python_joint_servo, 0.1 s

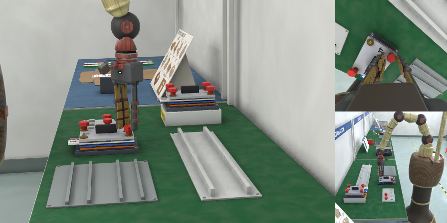R joints -2 27 46 87 -1 21 -34, 544 15 888, -1 -1 -100, 60 -80 0, 37. Torso joints 383. Base. Camera 469 -1563 1277, 12 97 -22, 99 -12 -2
arm.servo_j([-0.031, 0.471, 0.795, 1.519, -0.016, 0.361, -0.601])
arm.gripper.move(0.037)
torso.move(0.383)
base.move(0.000, 0.000, 0.000)

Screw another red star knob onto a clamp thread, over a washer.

arm.servo_j([-0.033, 0.469, 0.794, 1.526, -0.027, 0.349, -1.095])
